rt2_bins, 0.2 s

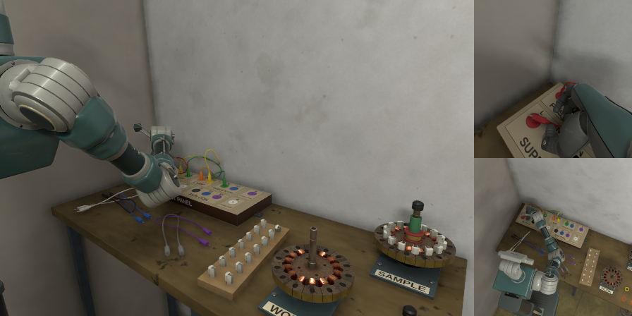R 604 185 66, -13 47 -87, 96 28 0, 12, tips 17 27 106, 17 66 108, 6 43 74, -10 40 66, -21 39 59. Base. Camera -244 -690 439, 84 47 -28, 48 -88 -3

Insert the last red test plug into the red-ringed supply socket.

0 126 139 119 130 129 128 221 128 128 128 128 128 128 128 128 128 128 128 128 128 128 128 128 128 128
